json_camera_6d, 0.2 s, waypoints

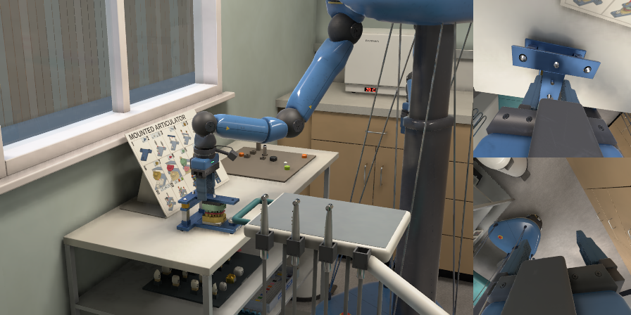R 777 -125 2739, 1 96 29, 82 -17 55, 94. L -94 113 1906, 1 96 29, 43 -27 86, 42. Base. Camera 1563, -1 -96 -29
{"right": {"position": [0.777, -0.125, 2.739], "rotation": [-0.572, -0.232, 0.786, 0.820, -0.173, 0.546], "gripper": 0.094}, "left": {"position": [-0.094, 0.113, 1.906], "rotation": [-0.904, -0.118, 0.411, 0.428, -0.267, 0.864], "gripper": 0.042}, "base": [0.000, 0.000, 0.000]}

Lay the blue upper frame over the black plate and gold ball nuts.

{"right": {"position": [0.777, -0.126, 2.739], "rotation": [-0.572, -0.232, 0.786, 0.820, -0.173, 0.546], "gripper": 0.094}, "left": {"position": [-0.094, 0.114, 1.906], "rotation": [-0.904, -0.111, 0.413, 0.428, -0.270, 0.863], "gripper": 0.056}, "base": [0.000, 0.000, -0.001]}
